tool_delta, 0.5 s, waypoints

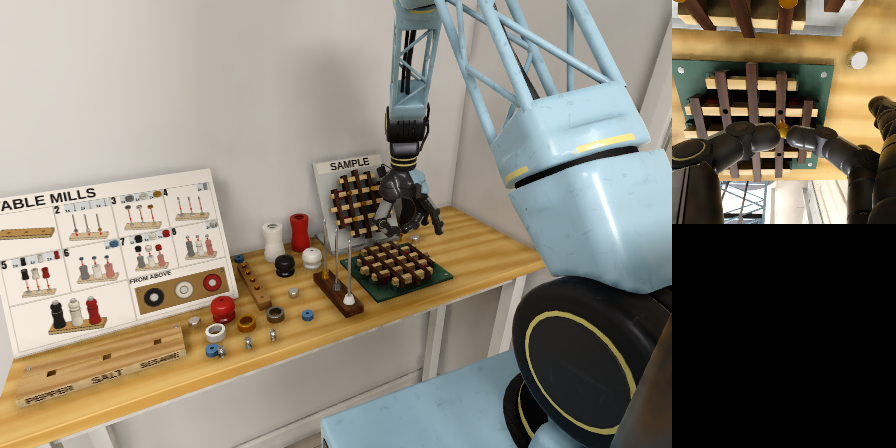R 161 464 885, 4 100 3, 90 -5 42, 5, tips 0 -16 158, 30 95 176, 0 12 160, -30 95 176. Base. Camera 547, 0 44 90, 100 1 0

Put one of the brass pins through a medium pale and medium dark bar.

R499498510500501500495t500504498i500500500m500494497r500500500 B500500500
